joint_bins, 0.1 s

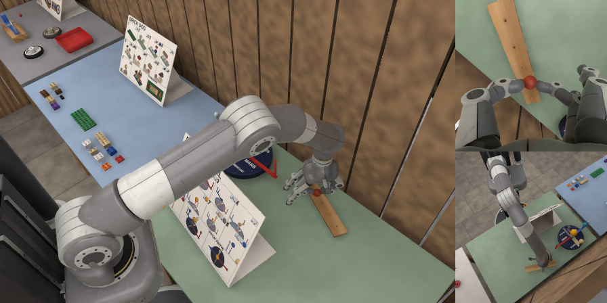R joints -4 66 16 74 -34 50 -148, 697 159 826, 0 1 -100, -95 31 1, 20, tips 0 -24 158, 30 97 176, 0 19 160, -30 99 175. Torso joints 860. Base. Camera 267 -456 1881, 15 65 -75, 94 -32 -9

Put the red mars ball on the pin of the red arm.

124 117 130 143 128 123 134 8 128 128 128 128 128 128 128 128 128 128 126 129 128 128 128 128
